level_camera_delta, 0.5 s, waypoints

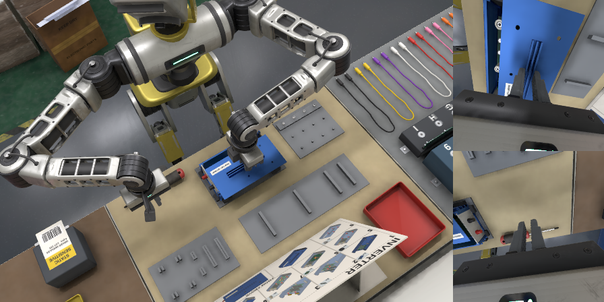R -263 1035 388, 0 100 0, -85 0 -53, 11. L -19 1068 514, 0 100 0, 52 0 -85, 15. Base. Camera 1155, -6 89 46, 100 7 0

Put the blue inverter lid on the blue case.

R500500500 L482506524501500500485 B500500500
